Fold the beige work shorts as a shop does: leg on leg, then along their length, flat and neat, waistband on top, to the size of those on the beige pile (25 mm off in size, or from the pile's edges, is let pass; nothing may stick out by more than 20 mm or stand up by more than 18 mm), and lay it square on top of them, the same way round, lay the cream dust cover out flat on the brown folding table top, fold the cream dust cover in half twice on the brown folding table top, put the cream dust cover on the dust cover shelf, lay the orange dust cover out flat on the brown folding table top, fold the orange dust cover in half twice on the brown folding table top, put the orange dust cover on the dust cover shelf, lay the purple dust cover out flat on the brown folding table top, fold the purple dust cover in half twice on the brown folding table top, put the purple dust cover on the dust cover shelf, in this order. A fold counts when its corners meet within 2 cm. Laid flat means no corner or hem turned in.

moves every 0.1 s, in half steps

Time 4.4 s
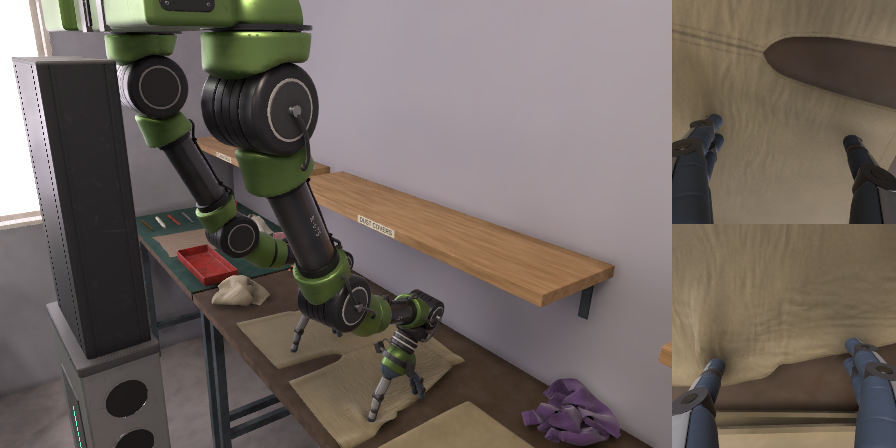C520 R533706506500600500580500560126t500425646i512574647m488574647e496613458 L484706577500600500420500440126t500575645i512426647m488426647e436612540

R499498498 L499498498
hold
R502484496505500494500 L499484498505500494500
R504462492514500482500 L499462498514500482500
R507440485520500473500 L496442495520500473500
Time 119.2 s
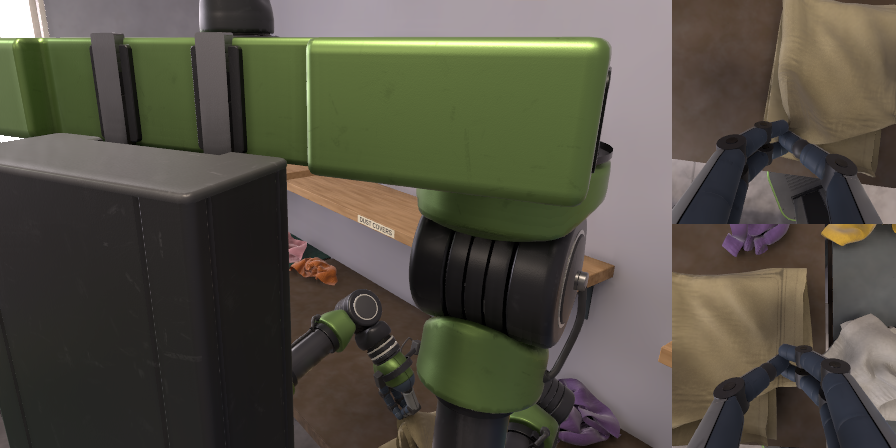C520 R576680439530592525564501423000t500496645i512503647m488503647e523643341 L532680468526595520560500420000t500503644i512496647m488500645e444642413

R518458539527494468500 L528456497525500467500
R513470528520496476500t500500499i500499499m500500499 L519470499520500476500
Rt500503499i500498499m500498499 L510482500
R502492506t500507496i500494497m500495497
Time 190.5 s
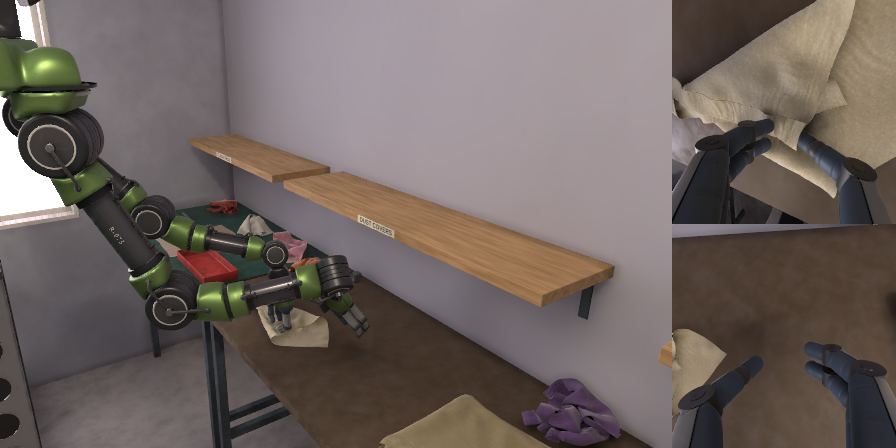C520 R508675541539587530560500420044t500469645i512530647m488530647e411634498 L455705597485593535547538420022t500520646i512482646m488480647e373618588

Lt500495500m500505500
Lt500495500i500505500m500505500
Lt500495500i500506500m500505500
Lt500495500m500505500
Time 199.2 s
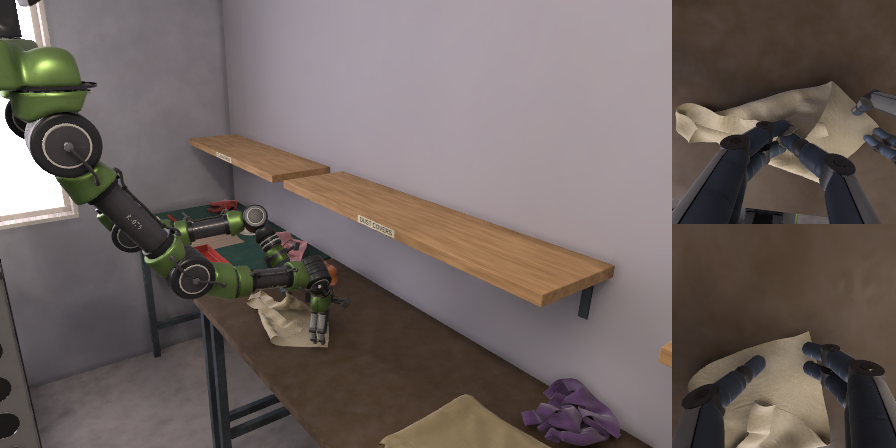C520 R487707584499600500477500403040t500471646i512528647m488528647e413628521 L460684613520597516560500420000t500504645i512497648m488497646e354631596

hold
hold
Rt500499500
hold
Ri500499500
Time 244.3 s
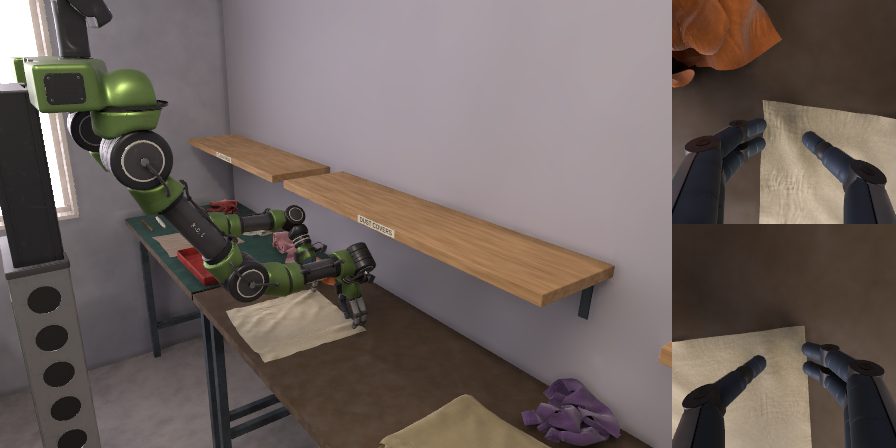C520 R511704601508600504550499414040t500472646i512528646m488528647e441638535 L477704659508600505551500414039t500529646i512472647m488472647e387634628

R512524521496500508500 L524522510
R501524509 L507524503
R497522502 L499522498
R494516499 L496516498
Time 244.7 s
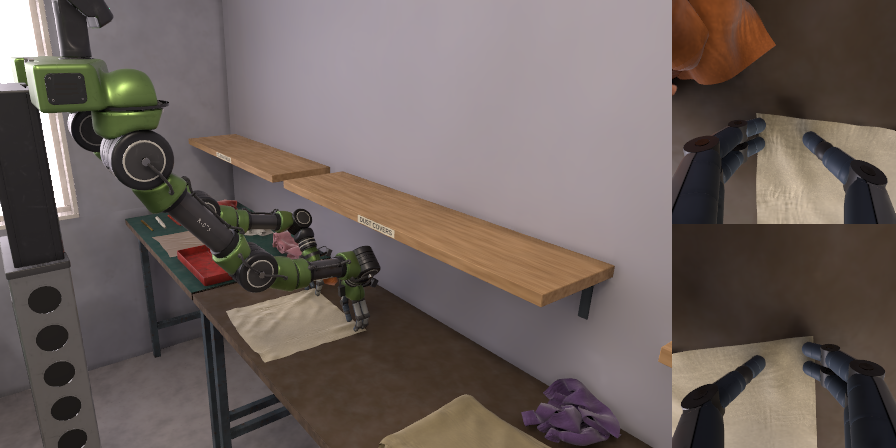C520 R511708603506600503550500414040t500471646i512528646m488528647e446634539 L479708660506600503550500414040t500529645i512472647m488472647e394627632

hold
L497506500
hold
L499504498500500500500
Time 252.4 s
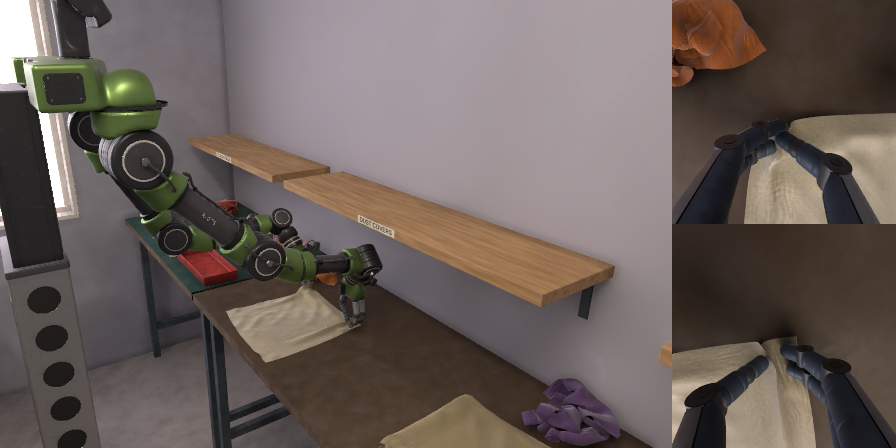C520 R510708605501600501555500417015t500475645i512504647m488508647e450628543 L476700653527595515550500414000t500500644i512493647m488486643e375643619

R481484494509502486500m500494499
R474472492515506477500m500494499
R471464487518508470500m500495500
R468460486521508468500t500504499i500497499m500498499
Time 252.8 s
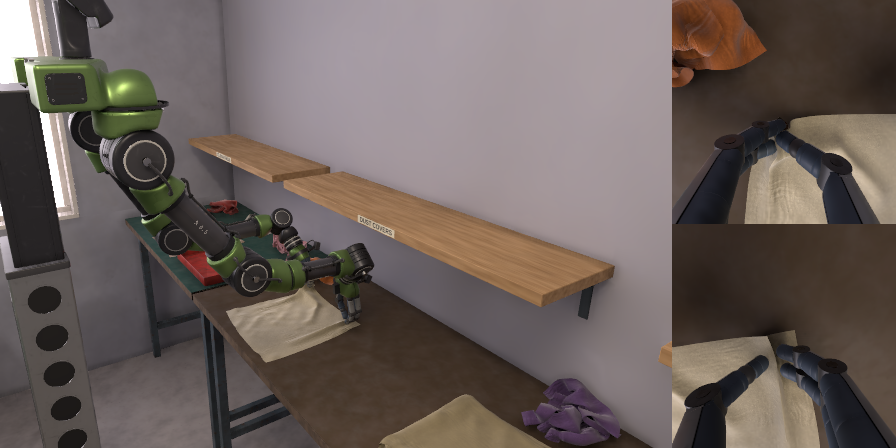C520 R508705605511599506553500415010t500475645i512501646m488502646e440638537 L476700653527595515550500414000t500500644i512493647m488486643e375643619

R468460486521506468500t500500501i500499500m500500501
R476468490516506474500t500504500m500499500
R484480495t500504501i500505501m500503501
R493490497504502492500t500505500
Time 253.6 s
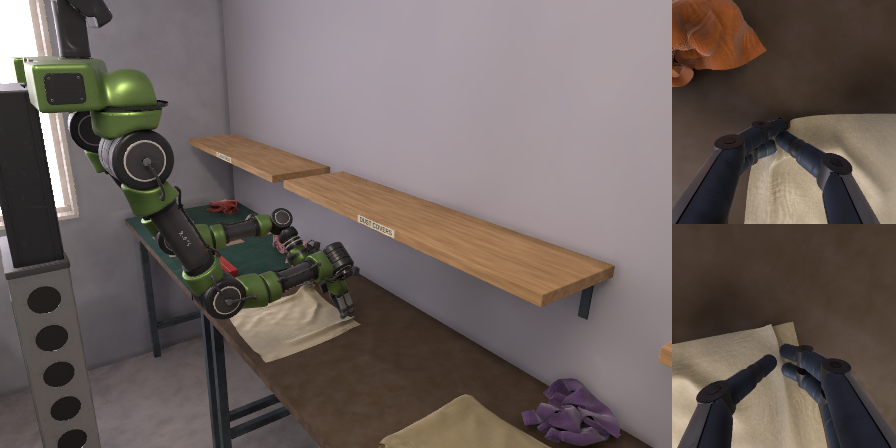C520 R504700603527595515550500413003t500484646i512504647m488504647e427646529 L476700653527595515550500414000t500500644i512493647m488486643e375643619

R501500504497498507500t500495500i500516500m500516500
R508504511492496516500t500488500i500520500m500521500
R513506518486494522500
R517506520483494527500
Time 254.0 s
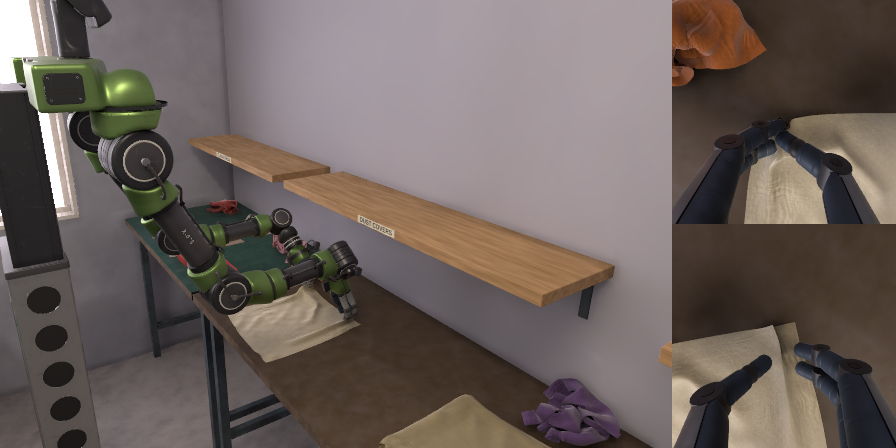C520 R505700605521597512552500414029t500476646i512521647m488522647e432643532 L476700653527595515550500414000t500500644i512493647m488486643e375643619

R516506523481492528500
R516506523481492528500
R512510516486494522500
R506518508
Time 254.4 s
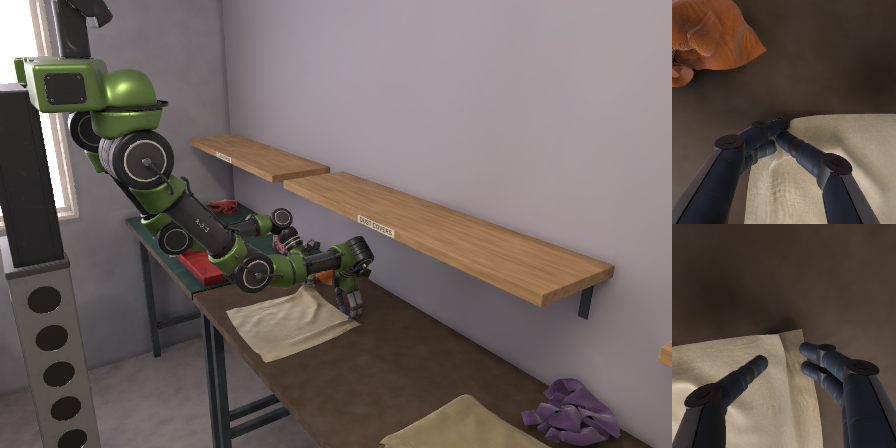C520 R508702608506600503555500416035t500474646i512525647m488526647e444634541 L476700653527595515550500414000t500500644i512493647m488486643e375643619

R500524503
R497528500
R497524500
R497514500500500500500
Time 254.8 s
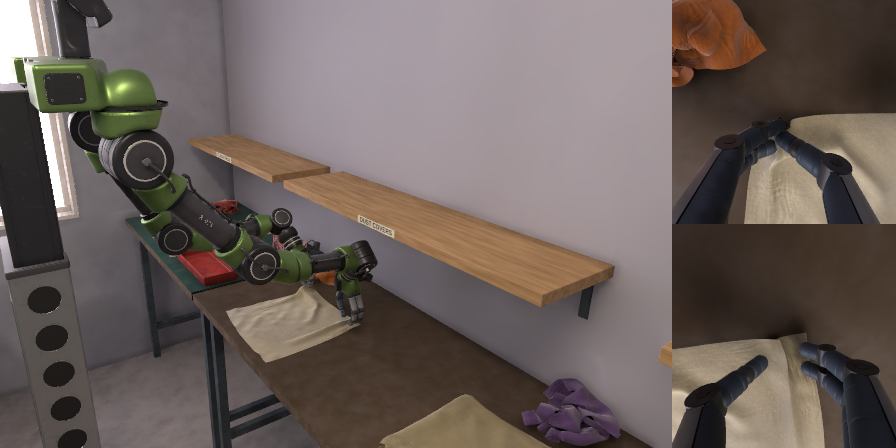C520 R508707608503600502555500417035t500474646i512525647m488526647e447631543 L476700653527595515550500414000t500500644i512493647m488486643e375643619

hold
hold
hold
Rt500502500i500497500m500498500
Rt500505500i500494500m500494500
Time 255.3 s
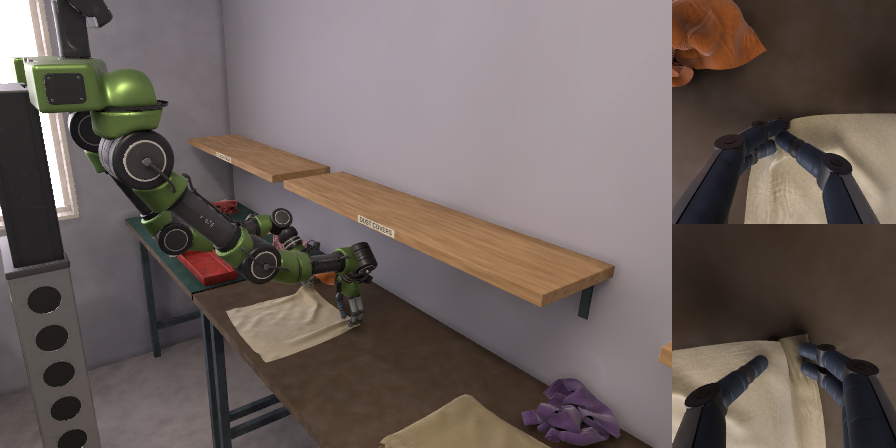C520 R508707609503600502555500417033t500475646i512524647m488525647e447630543 L476700653527595515550500414000t500500644i512493647m488486643e375643619

R499498498t500505500
Rt500505500i500494500m500494500
Rt500505500i500494500m500494500
Rt500505500i500494500m500494500
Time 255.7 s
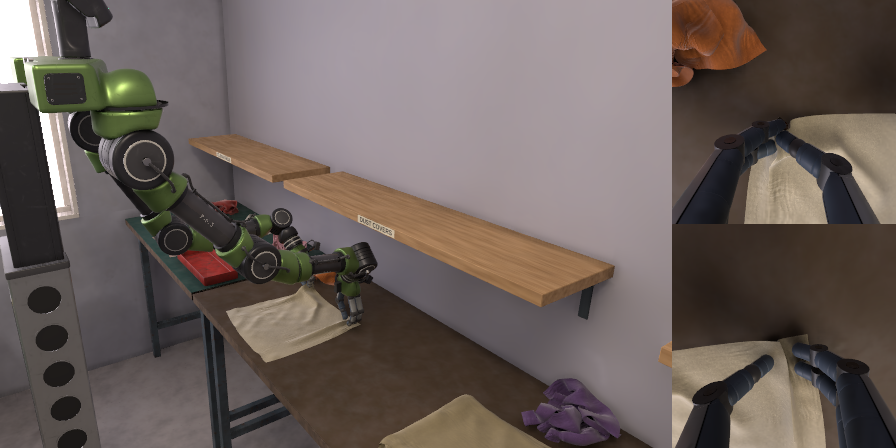C520 R508707609503600502555500417019t500481646i512516647m488517647e447630543 L476700653527595515550500414000t500500644i512493647m488486643e375643619

Rt500505500i500494500m500494500
Rt500505500i500494500m500494500
Rt500505500i500494500m500494500
Rt500505500i500494500m500494500
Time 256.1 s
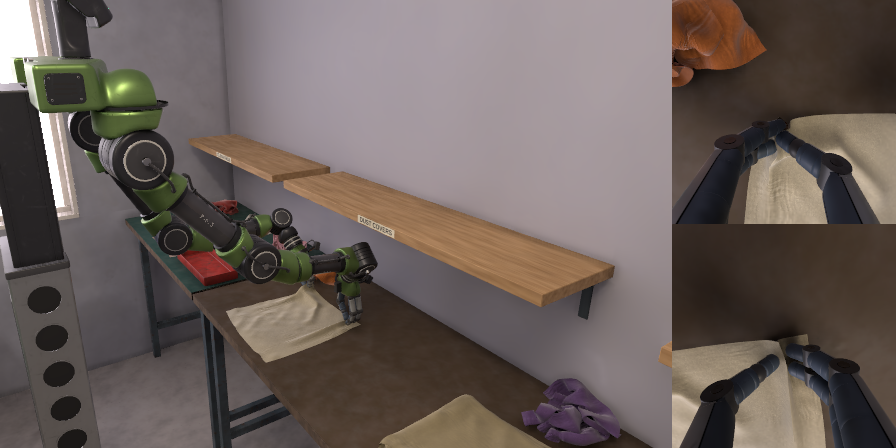C520 R508707609503600502555500417006t500487646i512510647m488511647e447630543 L476700653527595515550500414000t500500644i512493647m488486643e375643619

Rt500505500i500493500m500494500
Rt500505500i500493499m500494499
Rt500505500i500493499m500494499
Rt500506499m500493499
Rt500503499i500496499m500495499
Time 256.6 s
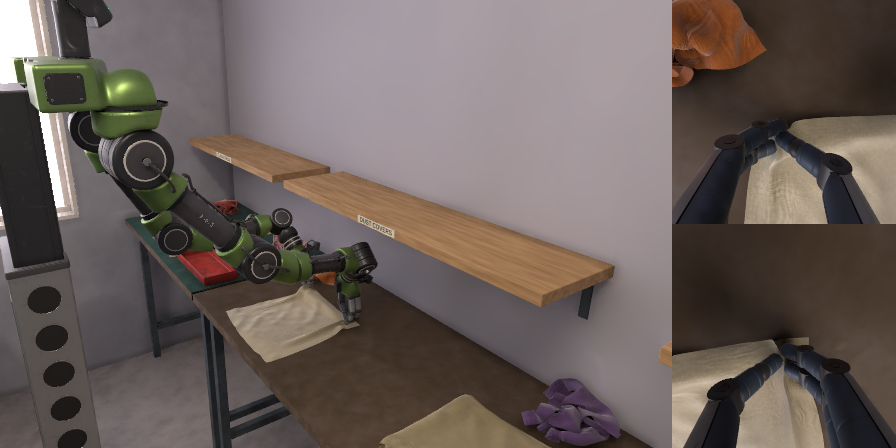C520 R508707609503600502555500417000t500490647i512505648m488506648e447630543 L476700653527595515550500414000t500500644i512493647m488486643e375643619

Rt500514494i500488495m500489495
Rt500523488i500481490m500483491
R494492495503502493500t500528484i500477487m500479488
R487482489508504484500
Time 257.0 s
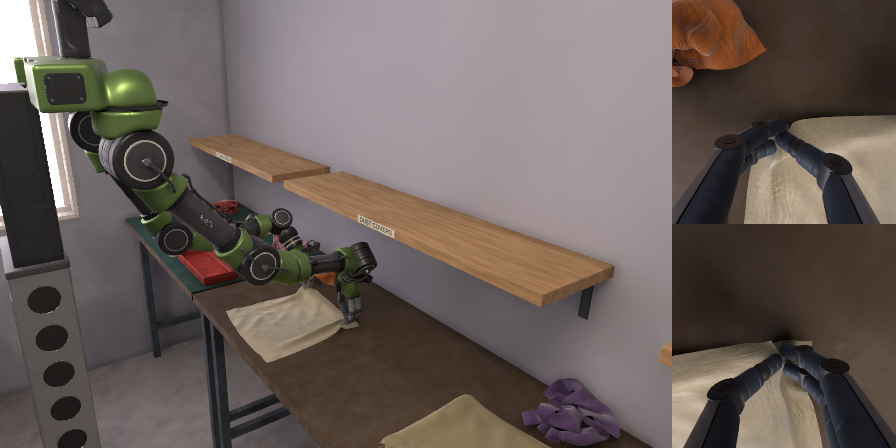C520 R508707608504600502555500416000t500490646i512504648m488505647e447631543 L476700653527595515550500414000t500500644i512493647m488486643e375643619

R481474484514506478500i500478488
R476468480517506473500
R476466480519506472500
R474466482519508472500
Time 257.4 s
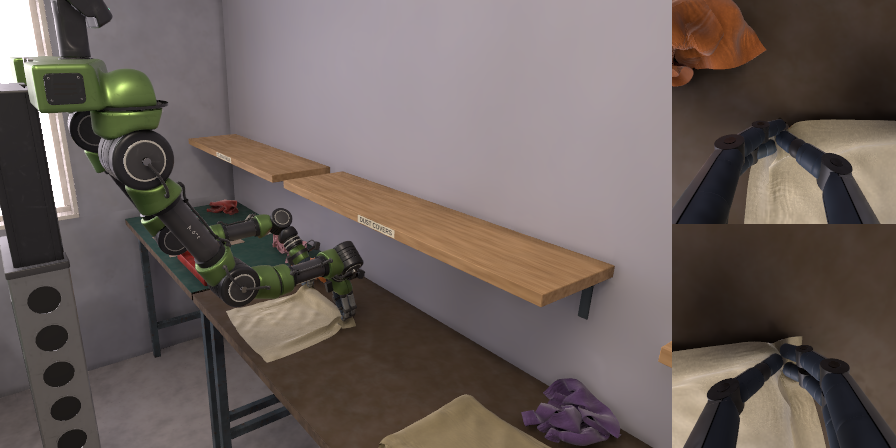C520 R505702606519598511552500415000t500491646i512504648m488505647e435641535 L476700653527595515550500414000t500500644i512493647m488486643e375643619

R479474485514506478500
R486482491509504486500t500526485
hold
R499496498
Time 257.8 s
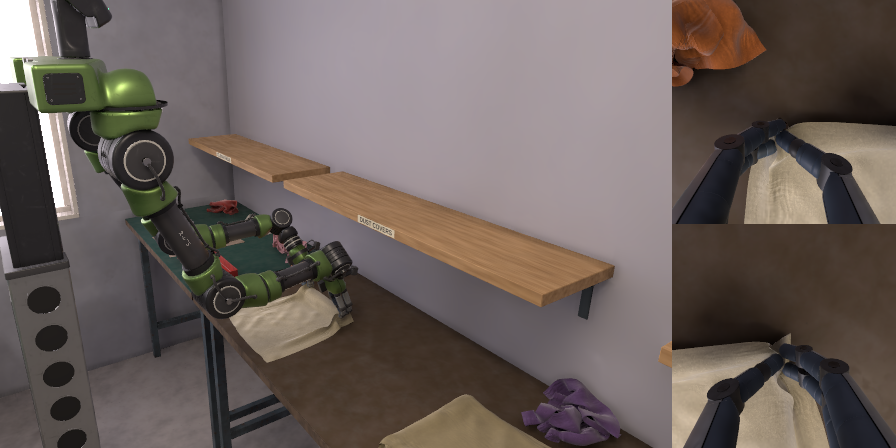C520 R503700605527595515550500413000t500491646i512504647m488505647e427646530 L476700653527595515550500414000t500500644i512493647m488486643e375643619

hold
hold
R485486489504500492500 L483488493506502491500
R470476482510498483500 L468476483510502483500
R457466474514498475500 L455468478515502477500
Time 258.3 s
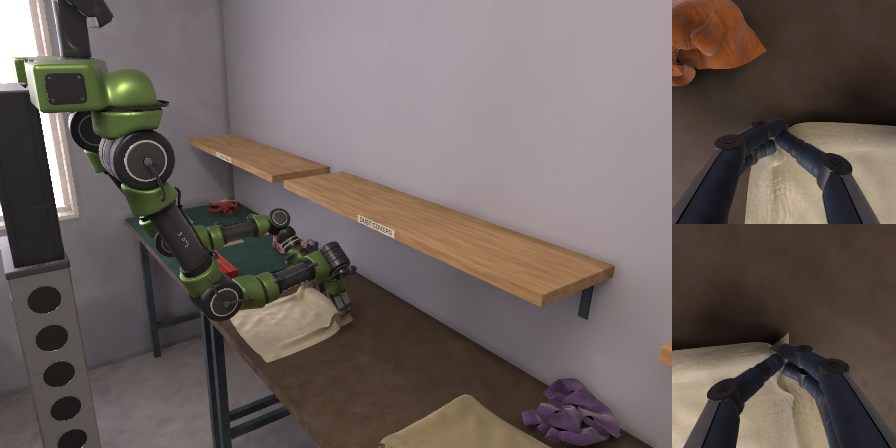C520 R502699604529594517550500414000t500491646i512504647m488505647e424648527 L474699652530594517550500413000t500500644i512493647m488486643e371645618

R452462471516496474500 L450462475516502474500
R452462471517496473500 L448462476517502473500
R454462471517496473500 L450462475516504471500
R453464472517498473500 L451464476516504471500
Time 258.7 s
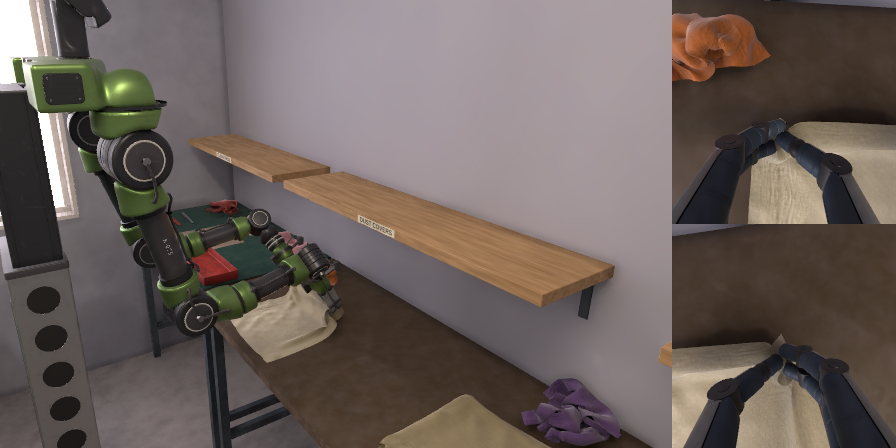C520 R495693600542587526552500415000t500491646i512503647m488505647e412652518 L467693648544587524549500413000t500500644i512493647m488486643e357651610

R452464471516498471500 L448464476516504471500
R445468468518496470500 L443468472518504470500
R440474465519496469500 L439474467518504467500
R436478463521496468500 L434478464517504465500
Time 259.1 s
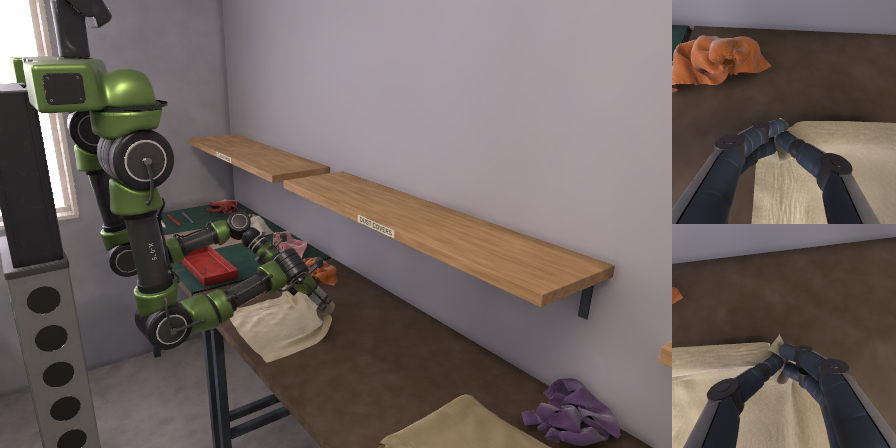C520 R487687596555576535554500416000t500491646i512503647m488505647e398654508 L459687644558576530546500411000t500500644i512494647m488486643e342654603

R435480461523496466500 L433480462519504464500
R433480459523496466500 L433480462519502464500t500480487
R435484458523496466500 L434482464519502464500
R439498460521496468500 L437498464518502467500
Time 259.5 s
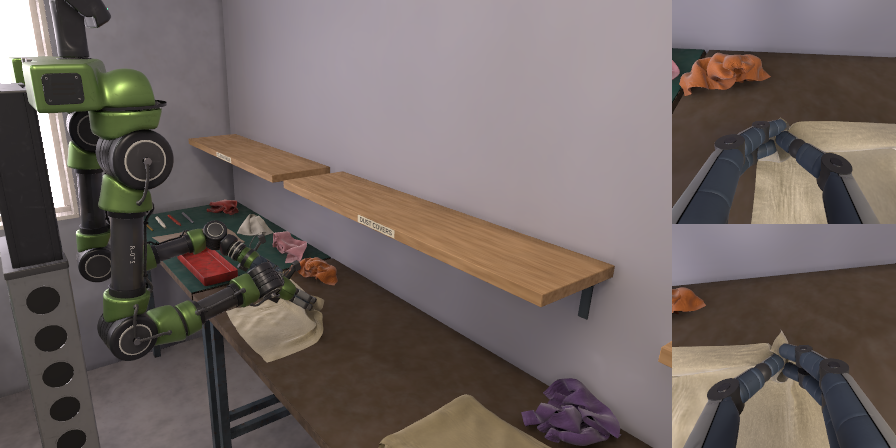C520 R477684590566561544556500417000t500492646i512503647m488505647e383652496 L449684639571560536545500411000t500500644i512494647m488486643e325653594

R443514462519498472500 L440514469515502469500
R447528467517498475500 L445528468514502472500
R448534469517498475500 L446534470513502473500
R449536468515498477500 L446536470513502473500
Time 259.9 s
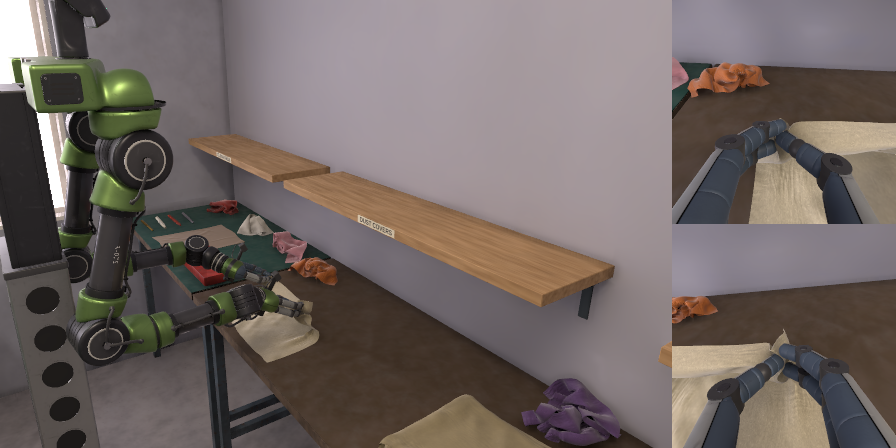C520 R468687585573546551557500418000t500492646i512503647m488505647e373649487 L441687634580545539543500410000t500500644i512494647m488486643e313650587

R449536468515498477500 L444538471512502476500
R452536468513500481500 L450536475510500480500
R457536472511500485500 L456536477508500484500
R460536475509500489500 L462534478506500488500
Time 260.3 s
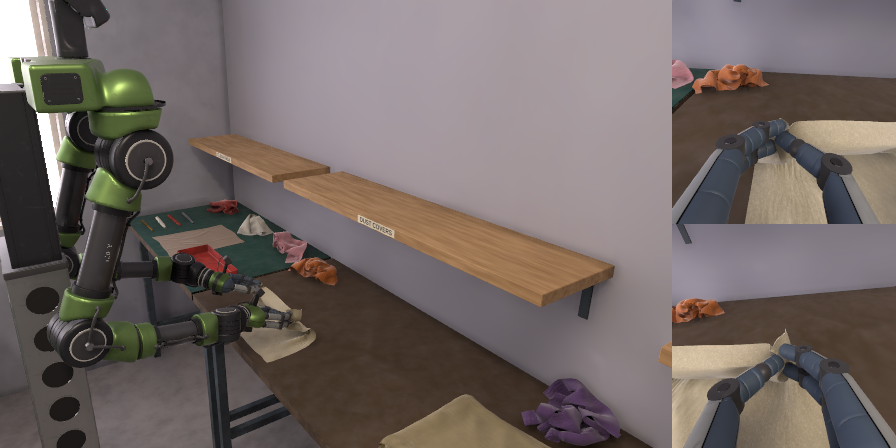C520 R461692581577534554558500418000t500492646i512503647m488505647e368645481 L433692629585534540543500410000t500500644i512494647m488486643e306647582

R462534475507500490500 L465534479506500488500
R462534475506500491500 L466534480505500489500
R461532477506500491500 L463536480505500489500
R461532477506500491500 L463534480505500489500
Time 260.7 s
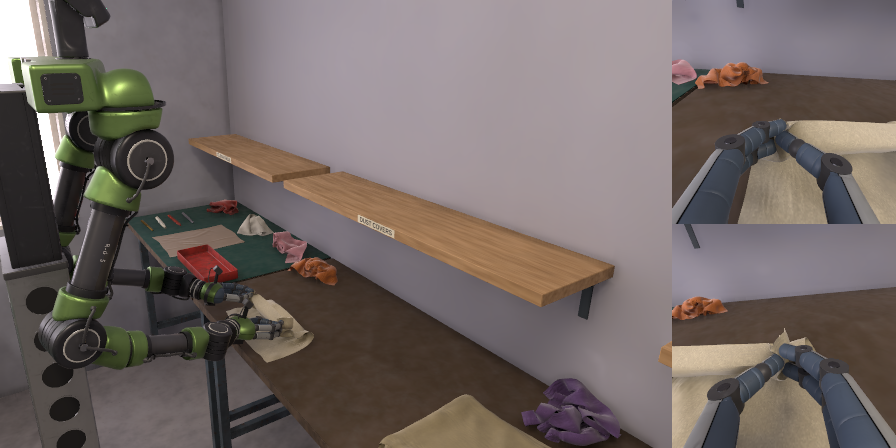C520 R455697577578528556558500418000t500492646i512503647m488505647e367644477 L427698626587527541542500409000t500500644i512494647m488486643e303646581

R464532477506500491500 L464532481506500491500
R475524483504502492500 L475522486
R486512491 L485514493502500496500
hold
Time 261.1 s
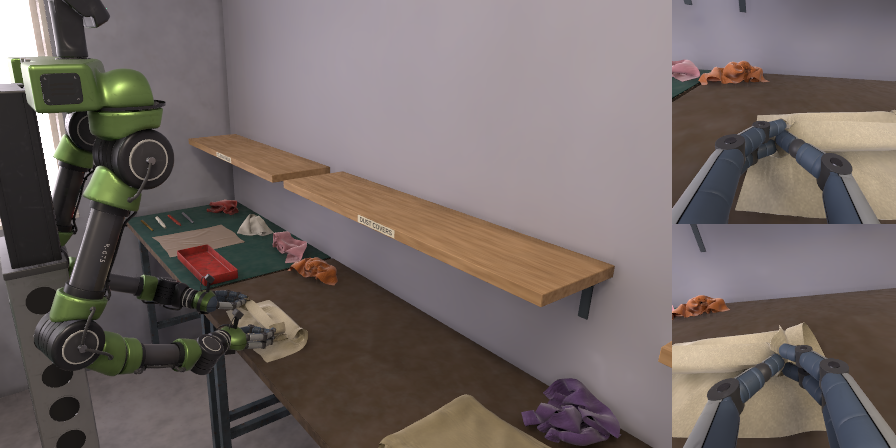C520 R450701574580523556558500418000t500492646i512503647m488505647e367643474 L423701624588523541542500409000t500500644i512494647m488486643e302645580

L497502500
hold
hold
hold
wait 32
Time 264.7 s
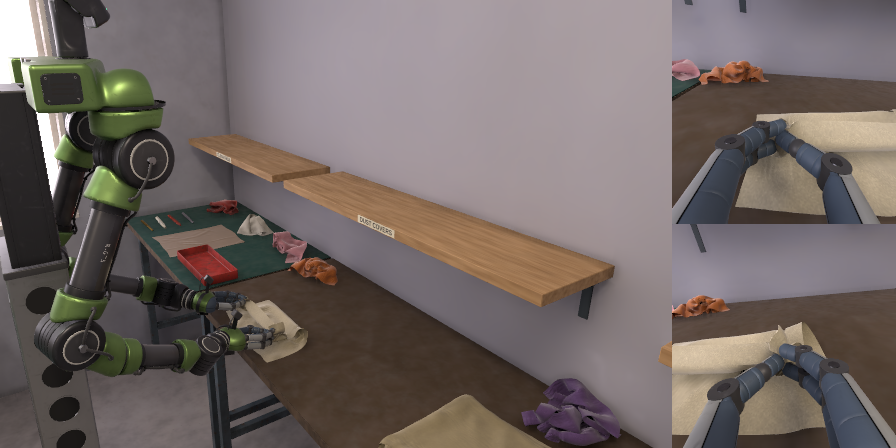C520 R450701574580523556557500418000t500492646i512503647m488505647e368643474 L423702624588522541542500409000t500500644i512494647m488486643e302645579

R494504495502500499500 L492502499502498499500
R489506488 L485506496
R483508483502500496500 L478508494502500496500
R480508480502500496500 L475508493
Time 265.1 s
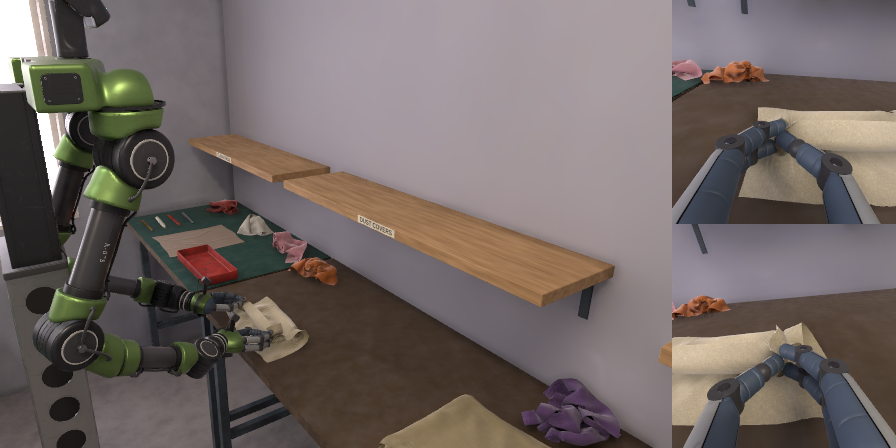C520 R448702573580521556558500418000t500492645i512503647m488505647e367642473 L421702623588521542542500409000t500500644i512494647m488486643e301645579

R478510479502500496500 L475508493501500494500
R480510480502500496500 L475508493502500496500
R480510480502500496500 L475508493502498496500
R480510480502500496500 L475508493502498496500
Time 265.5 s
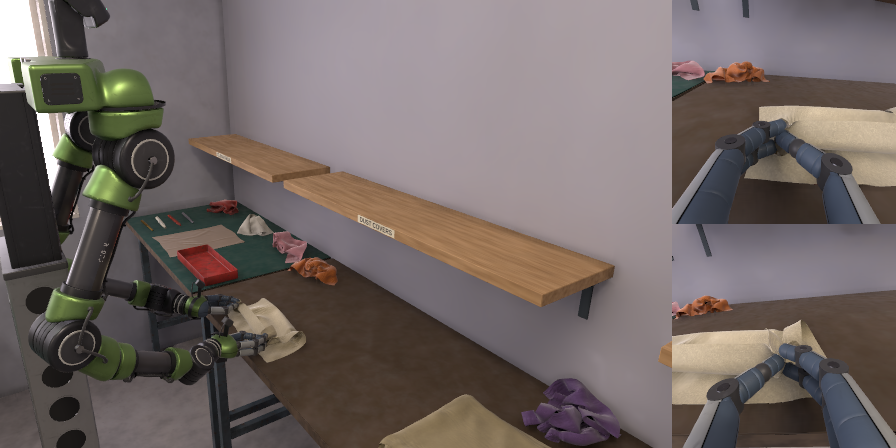C520 R445703570580519557558500419000t500492645i512503648m488505647e367641471 L417704621589519542542500409000t500500644i512494647m488486643e300644577

L480506497502498496500
hold
hold
hold
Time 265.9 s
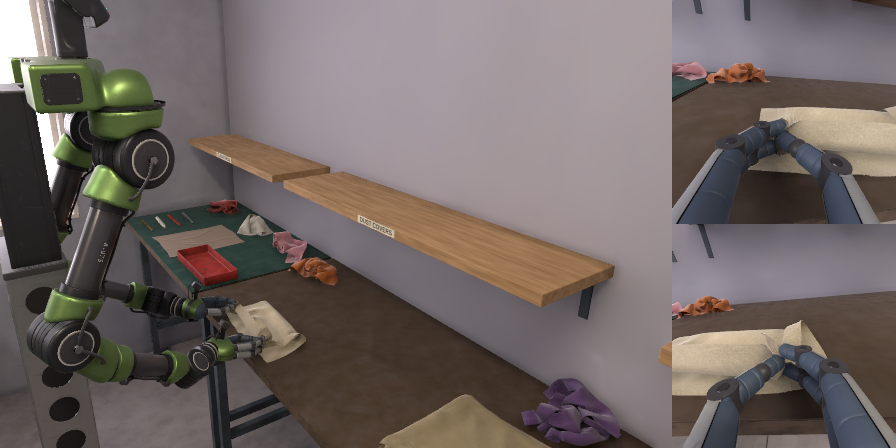C520 R444704569580518557558500419000t500492645i512503648m488505647e367641469 L415704621589517542542500409000t500500644i512494648m488487643e300643576

R502502496
hold
hold
hold
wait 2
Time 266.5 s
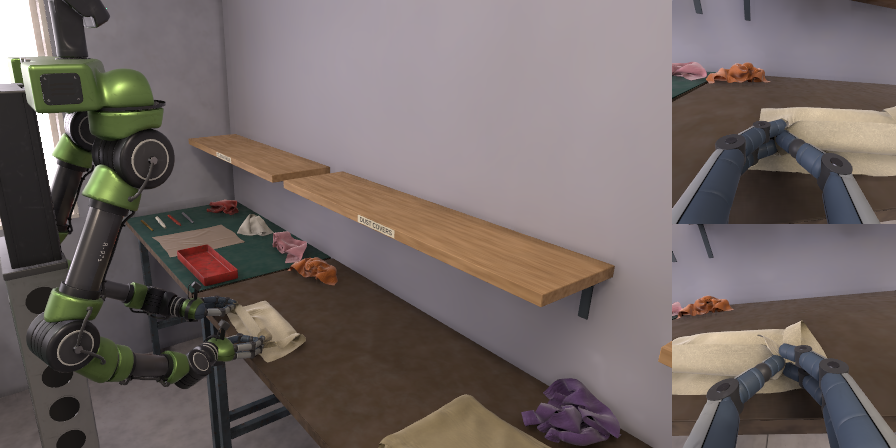C520 R444704569580518557558500419000t500492645i512503648m488505647e367641470 L415704621589517542542500409000t500500644i512494648m488487643e300643576

hold
hold
hold
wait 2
R510490503500502503500 L509490509500500503500
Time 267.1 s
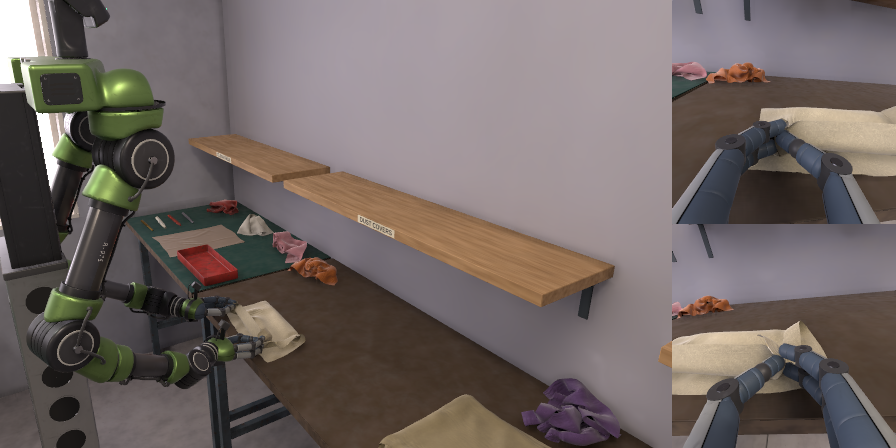C520 R444704569580518557558500419000t500492645i512503648m488505647e367641470 L415704621589517542542500409000t500500644i512494648m488487643e300643576

R517480510498502504500 L518480514498500504500
R526472516496502505500 L526470518497498507500
R530468518495502506500 L528466519496498508500
R532466517495502506500 L528466519496498508500
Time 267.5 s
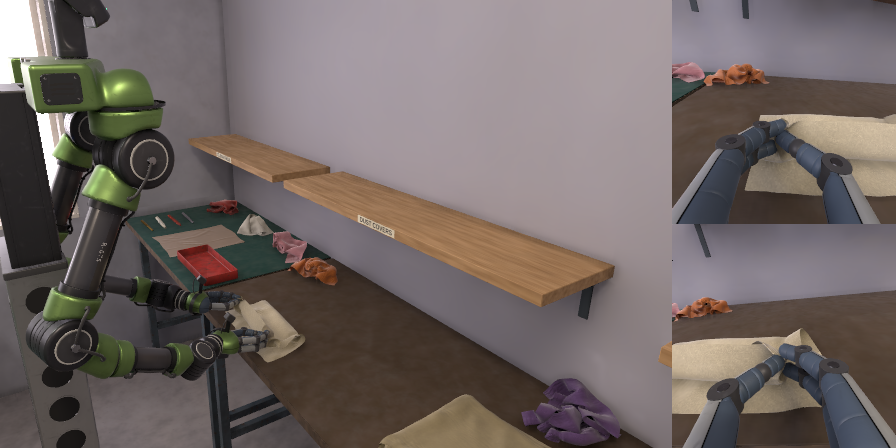C520 R447700571580521557558500418000t500492645i512503648m488505647e365641471 L419700623589521541542500409000t500500644i512494648m488487643e300644576

R533466518495502506500 L528466519496498508500
R535472517495500506500 L531472519496498508500
R536480519493500507500 L534478520497500507500
R538486519493502507500 L536486523496500508500
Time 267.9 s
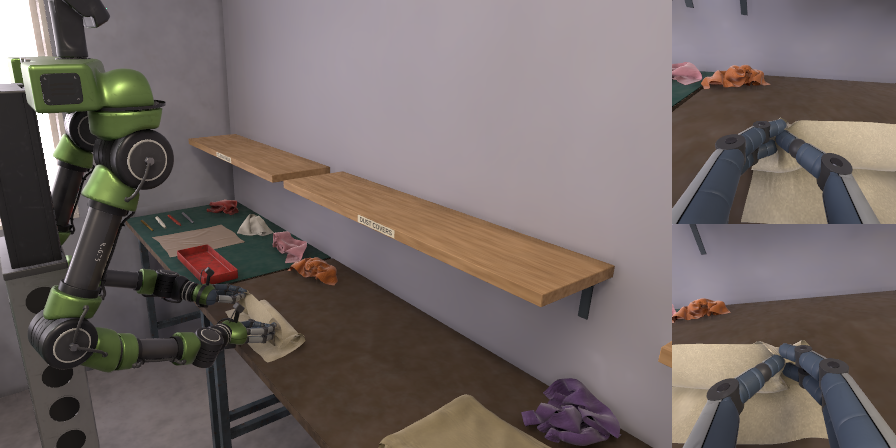C520 R452696574579525556558500419000t500492645i512503648m488505647e364642474 L424696625588525541542500409000t500500644i512494648m488487643e301644578

R540488521493502507500 L535488524497500510500
R540488521496502508500 L536488526
R536490519 L531490522497498507500
R521502509500500500500 L518502514500498500500
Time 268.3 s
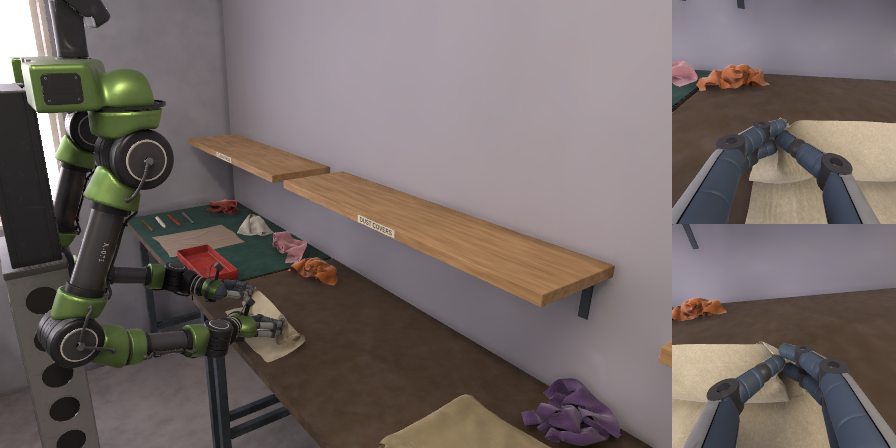C520 R458695577578529555558500418000t500492645i512503648m488505647e366644478 L429695629587529540542500409000t500500644i512494648m488487643e305646580

R504516499504500495500 L501516504504498495500
R489528491506500491500 L486528495505500489500
R482532486508502487500 L479532491508500487500
R478534484509502486500 L477534489507500485500
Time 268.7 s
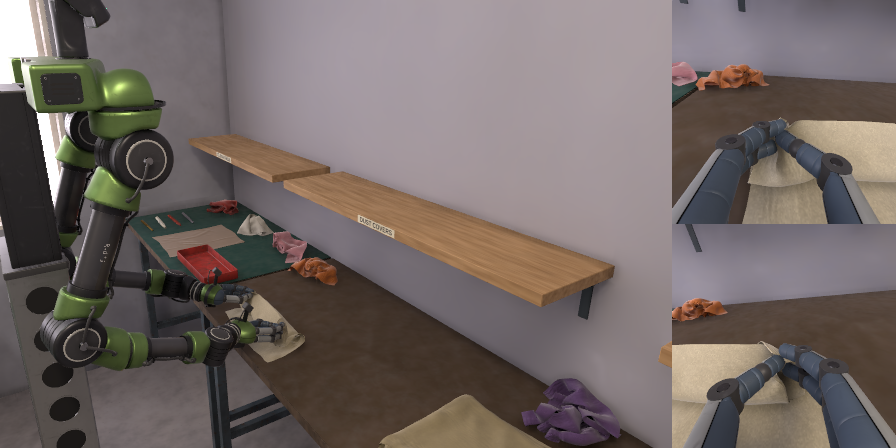C520 R456698577579524556558500419000t500492645i512503648m488505647e367644479 L428699628588524541542500409000t500500644i512494648m488487643e306647580

R481534484509502486500 L477534489507498485500
R486524488 L483524493506498488500
R494514492
hold
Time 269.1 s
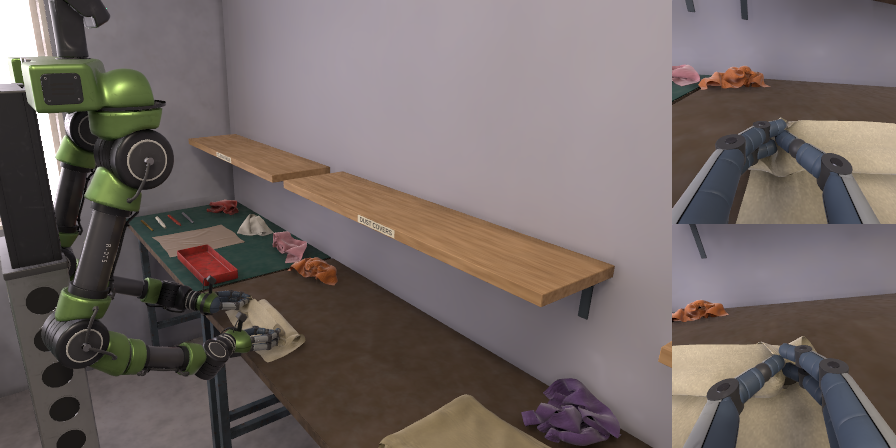C520 R454702575580518557558500418000t500492645i512503648m488505647e368645479 L425702626589517542542500409000t500500644i512494648m488487643e306647580

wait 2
L500500503
R503496500 L501498504
R511482505498500504500 L510484507496500505500
R520466510494500509500 L518466511495500511500
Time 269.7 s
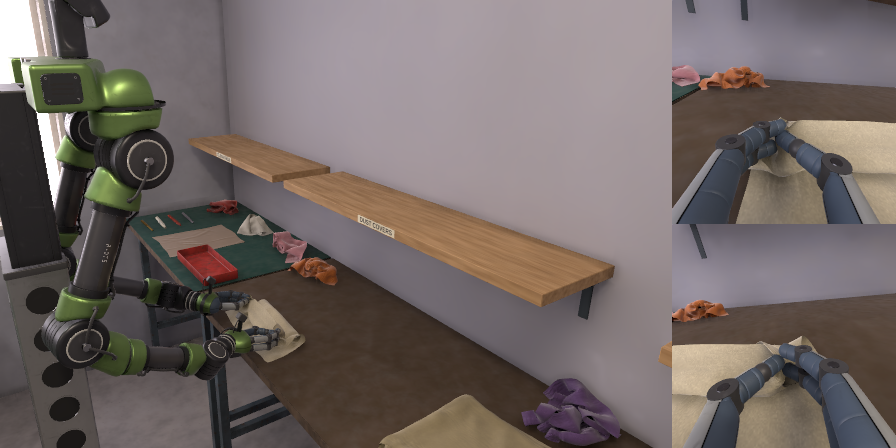C520 R454702575580518557558500418000t500492645i512503648m488505647e368645479 L425702626589518542542500409000t500500644i512494648m488487643e306647580

R528454514491500511500 L525452517495500514500
R532448517489502513500 L527444517493498515500
R535444517489502513500 L528442519493498515500
R536442519491502514500 L528442519492498516500
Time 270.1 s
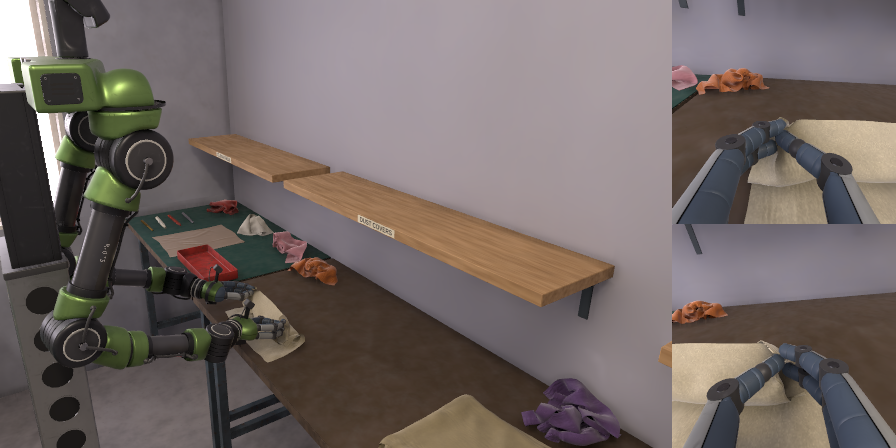C520 R458695578579526556558500419000t500492645i512503648m488505647e366644479 L430694629588526541542500409000t500500644i512494648m488487643e305647581

R542444524489502515500 L536446523492498516500
R549446526487502517500 L543450528491498519500
R554450530487502517500 L551452532491498519500
R557452531487504519500 L553452533491498521500
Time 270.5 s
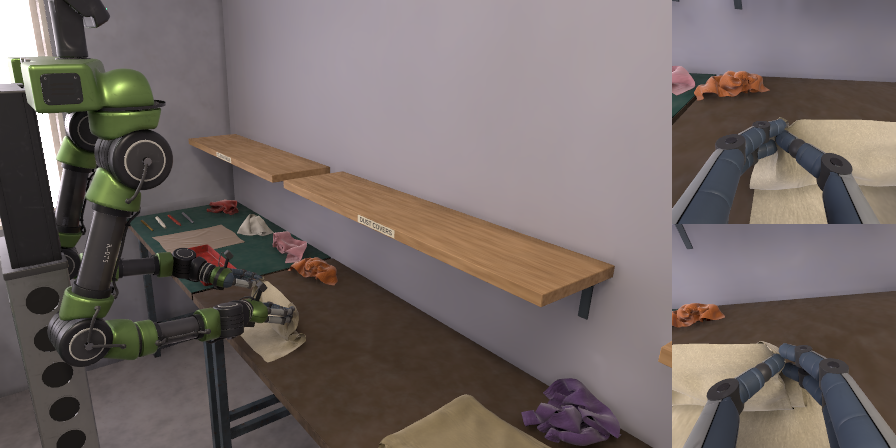C520 R465687582576536554558500419000t500492645i512503648m488505647e369646483 L436687632585535540542500409000t500500643i512494648m488486643e309648583

R558454532487504519500 L555452534491498521500
R558454532487504519500 L555454534491498521500
R557454531486502518500 L553454533490496520500
R552458527487502517500 L550458531491496519500
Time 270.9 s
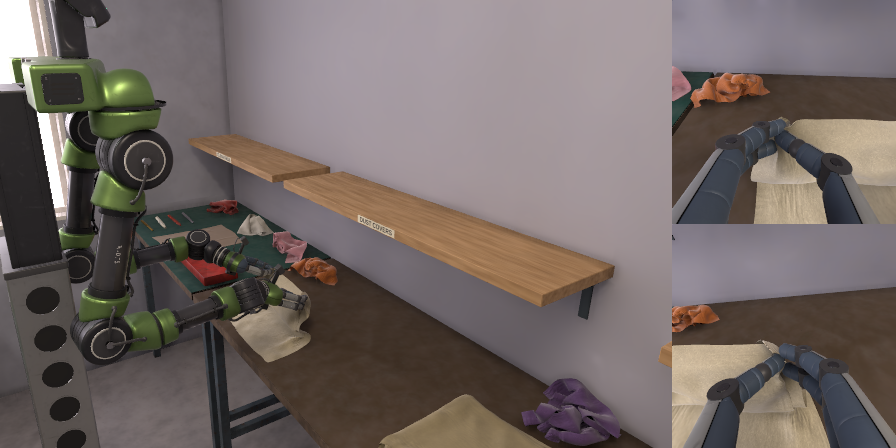C520 R473680587572547551557500418000t500492645i512503648m488505647e376650490 L444680637580547538543500410000t500500643i512494648m488486643e317651588

R527478510493502507500 L525480517495498511500i500524488
R497504492500502497500 L496504501502500499500
R472524478507500490500 L472524486505500489500
R458534473509498486500 L459532478508500484500
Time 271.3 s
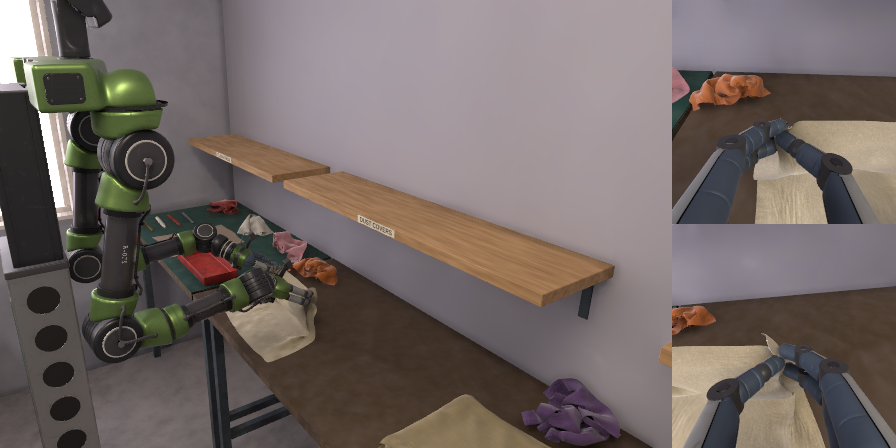C520 R476679588572549549557500418000t500492645i512503648m488505647e378651492 L447679638579549538543500410000t500500643i512494648m488486643e320652590

R454538471511498485500 L457536474510500483500
R454540471510500483500 L455540476510502483500
R457540472511500482500 L458542476509502481500
R457540472510500483500 L458542479509500481500
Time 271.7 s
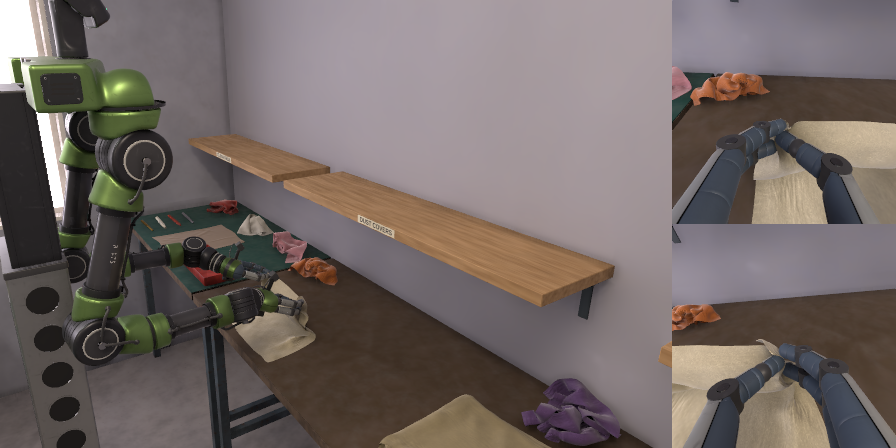C520 R469684584575540553557500418000t500492645i512503648m488505647e372648486 L440685634583540539542500409000t500500643i512494648m488486643e313650586

R459540471511500485500 L458542479508500484500
R460540472509500486500 L459540481508500487500
R461540474509500489500 L460538482506500488500
R461540474507500490500 L462540481506498488500
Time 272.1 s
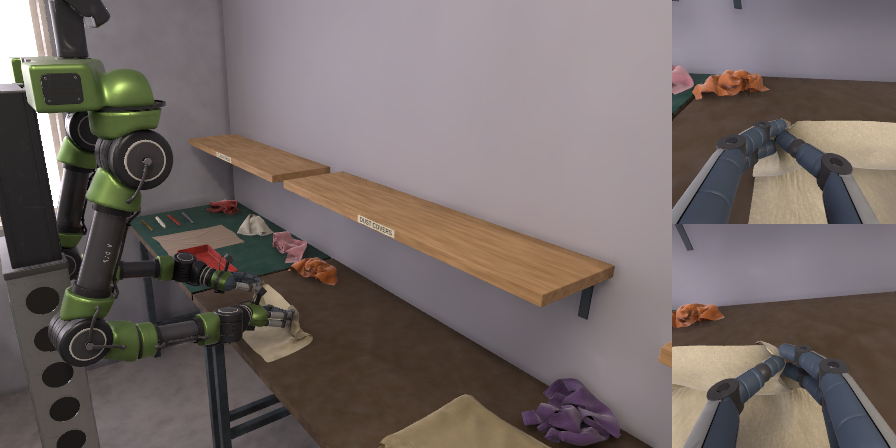C520 R463690581577531555558500418000t500492645i512503648m488504647e368646482 L434691631586531540542500409000t500500643i512494648m488486643e308648582

R462540475507500490500 L462540481506498488500
R462542475506502488500 L463540480506498488500
R462542475506502488500 L462538481506500488500
R462542475506502488500 L464538481506500488500
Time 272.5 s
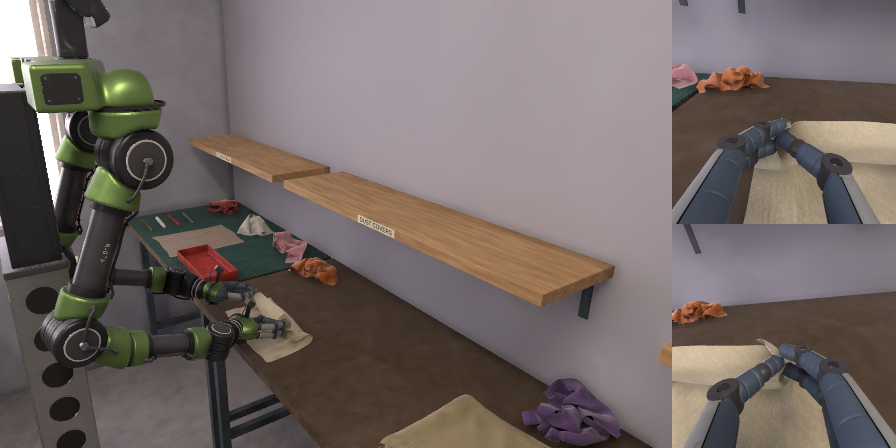C520 R457696577579525556558500419000t500492645i512503648m488504647e367644479 L429697628588525541542500409000t500500643i512494648m488486643e305647581

R462542475507500490500 L464540481506500488500
R465540476507500490500 L464540481505500489500
R473530480 L473530487504498492500
hold
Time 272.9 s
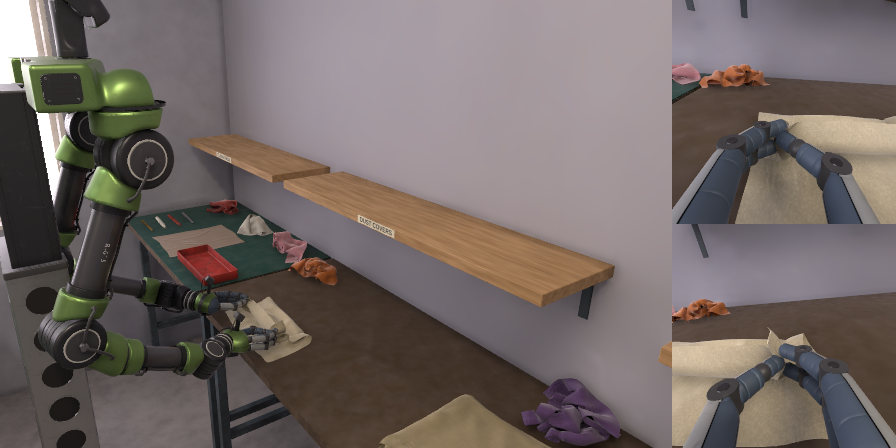C520 R452702574580518557558500419000t500492645i512503648m488504647e367644477 L423703625589518542542500409000t500500643i512494648m488486643e304646580

hold
hold
hold
R500500497500502500500
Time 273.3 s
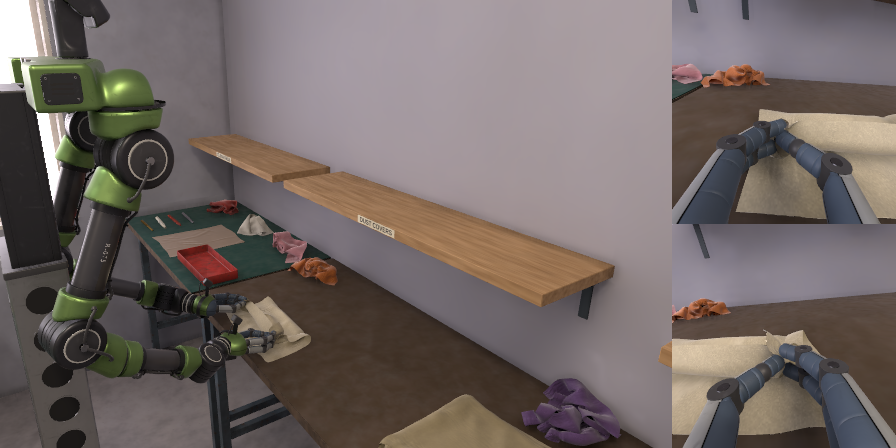C520 R451703574580518557558500419000t500492645i512503648m488504647e367644477 L423703625589517542543501410000t500500644i512494648m488486643e304646580

hold
hold
hold
R498500494t500524486i500480488m500481490 L497500502t500480488i500523489
R497502492t500514492i500490493m500491494 L494500502t500491494i500512493m500500501
